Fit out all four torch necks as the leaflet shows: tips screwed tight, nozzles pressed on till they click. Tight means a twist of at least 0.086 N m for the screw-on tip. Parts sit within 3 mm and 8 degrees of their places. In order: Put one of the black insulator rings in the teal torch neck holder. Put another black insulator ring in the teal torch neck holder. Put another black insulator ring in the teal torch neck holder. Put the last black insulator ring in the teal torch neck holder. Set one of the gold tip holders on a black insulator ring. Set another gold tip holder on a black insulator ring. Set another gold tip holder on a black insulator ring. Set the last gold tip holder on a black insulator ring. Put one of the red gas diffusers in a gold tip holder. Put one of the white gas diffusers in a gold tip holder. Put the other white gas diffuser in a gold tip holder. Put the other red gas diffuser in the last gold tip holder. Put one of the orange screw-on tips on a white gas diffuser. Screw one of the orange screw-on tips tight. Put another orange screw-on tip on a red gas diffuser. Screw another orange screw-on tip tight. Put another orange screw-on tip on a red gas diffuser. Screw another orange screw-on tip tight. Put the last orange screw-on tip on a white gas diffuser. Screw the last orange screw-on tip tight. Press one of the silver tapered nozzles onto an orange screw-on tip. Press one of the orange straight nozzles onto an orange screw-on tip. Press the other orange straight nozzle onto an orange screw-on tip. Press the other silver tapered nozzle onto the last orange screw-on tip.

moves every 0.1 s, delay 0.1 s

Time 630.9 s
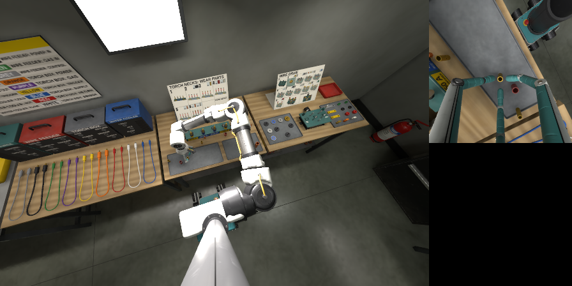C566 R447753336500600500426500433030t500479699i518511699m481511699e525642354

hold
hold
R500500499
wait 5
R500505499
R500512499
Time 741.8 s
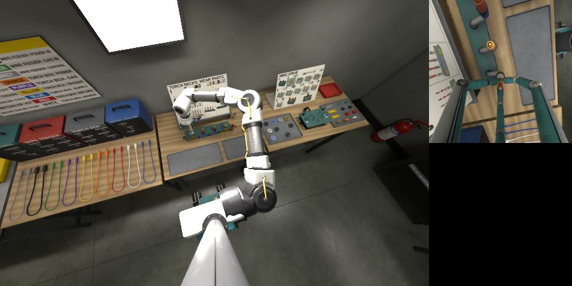C566 R456727374500600500428500431009t500489698i509506699m491505699e537625352

R500498499500568500500e494486495
R499498498500562500500
R499499498500554500500t500507498i490494496m510494496
R499499498500537500500t500502500i497498499m503498499
R500499499500521500500t500499500i500501500m500501500
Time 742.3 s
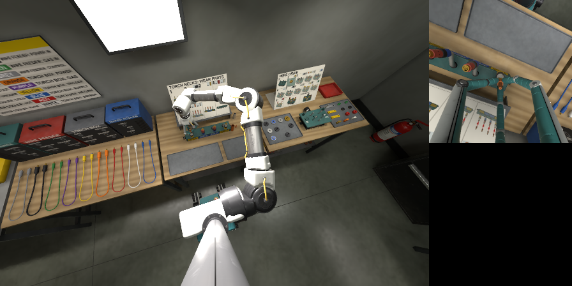C566 R455727374500600500400500501010t500488699i510505699m490505699e534619350

Ri501501500m499501500
Rt500498500i501501500m498500500
Rt500498500i502502500m498500500
Rt500498500m498501500
Ri502502500m497502500
Rt500499500i502501500
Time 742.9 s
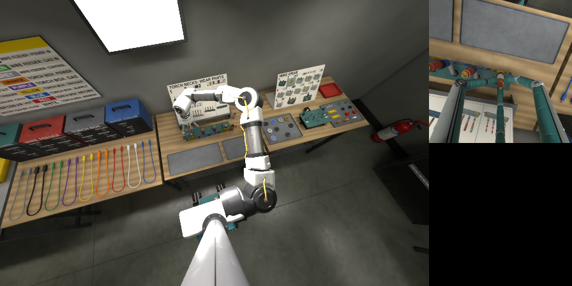C566 R456727374500600500400500505017t500485699i513508699m487507700e534619350

R499499498500492500500t500499500
R499499498500477500500t500498501
R499499498500460500500
R499498499500445500500
R500499499500437500500
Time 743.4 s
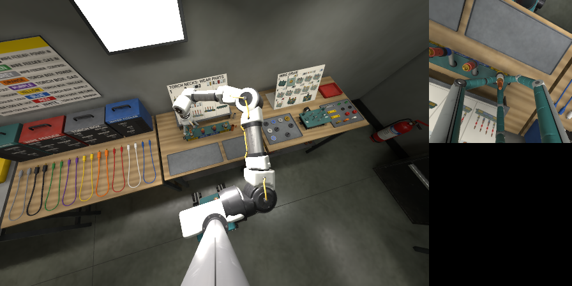C566 R455727374500600500405500468021t500483700i514508699m485508700e536622351

R500499499500433500500
R499499499501431500500
R499499499501431500500
R499499498501431500500e504510503
R500499498500431500500
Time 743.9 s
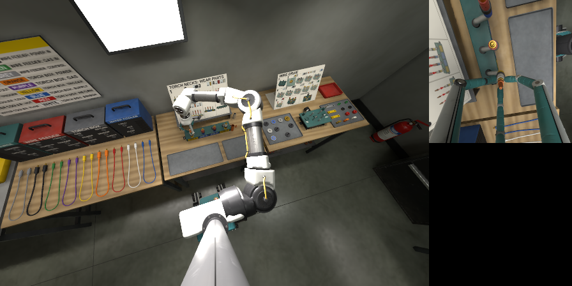C566 R456727374500600500484500401021t500483700i514508699m485508700e538627353

R499499498500431500500
R499499499500431500500
R499499499500431500500
R500499499501431500500
R500499498501431500500e502508502
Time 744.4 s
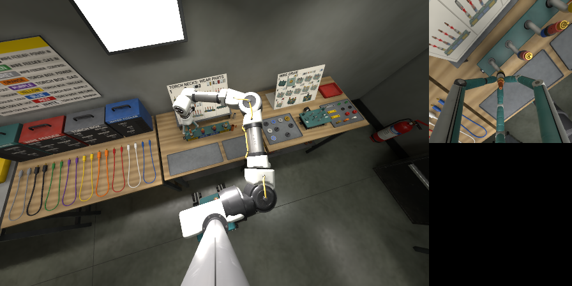C566 R456727374500600500567500426021t500483700i514508699m485508700e540632354

R500499498501431500500
R499498499500431500500
R499499499500431500500
R499499499500431500500
R499499499500431500500
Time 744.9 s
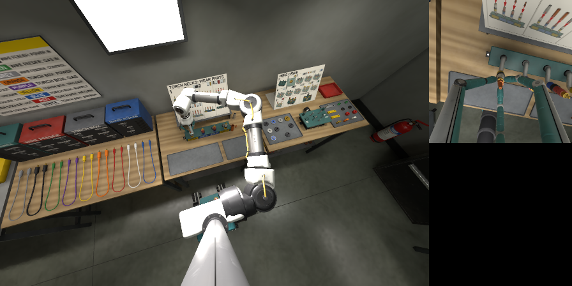C566 R455727374500600500599500517021t500483700i514508699m485508700e541635355

R499499498500431500500e502506501
R500499498500431500500
R500499499501431500500
R500499499500431500500
R499499499500431500500
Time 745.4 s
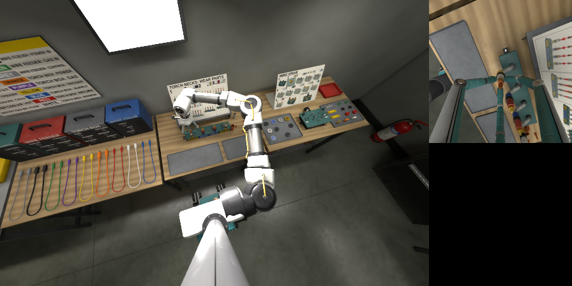C566 R456727374500600500539500592021t500483700i514508699m485508700e541638355

R499499499500431500500
R499499499500435500500
R499498498500441500500e502503500
R500499498500454500500t500506500i496497500m505498500
R500499498500471500500
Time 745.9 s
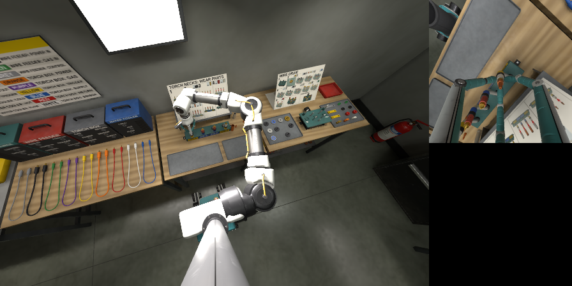C566 R456725374500600500448500586015t500487700i512507700m488507700e542639355

R499498499500486500500t500506500i496497500m505498500
Rt500506500i496498500m505497500
Rt500503499i498499499m502498499
Rt500506497i493496497m507496497
Rt500511495i488493495m513493494
Rt500513495i486492494m515492493
R499499499501502500500
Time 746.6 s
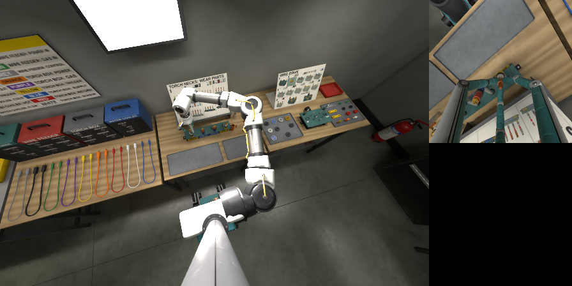C566 R456725374500600499442500582009t500490699i509506699m490505699e542639355

R499499499501515500500t500511496m514493494
R499498499500531500500
R499499499500549500500
R499499499500560500500
R499499499500566500500e498493499
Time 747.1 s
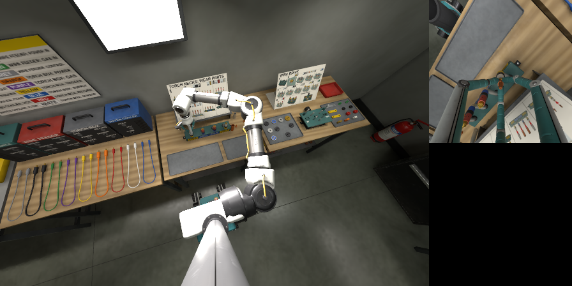C566 R456725374500600500476500597009t500490699i510505699m491506699e541638355

R499498499500568500500m512491495
R499498499500569500500
R499499499500569500500
R499499499500569500500
R499499499500569500500e500491498
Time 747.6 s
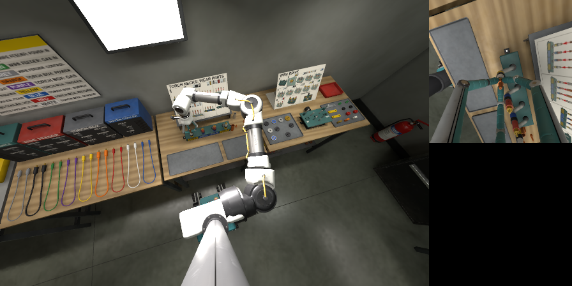C566 R456725374500600500568500574009t500490699i510505699m491506699e541635355

R500499499500569500500
R500499499500569499500
R500499498500569499500
R500498499500569500500
R500498498500570500500
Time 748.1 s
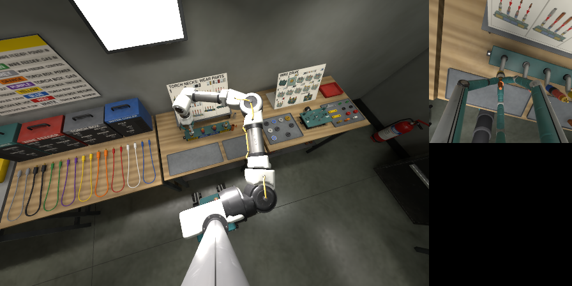C566 R456725374500600500596500473009t500490699i510505699m491506699e540631354

R500499498500570500500e497491498
R499499498500569500500
R499499498500569499500
R500499498500569500500
R500499499500569500500i486494494m512490494e496490497
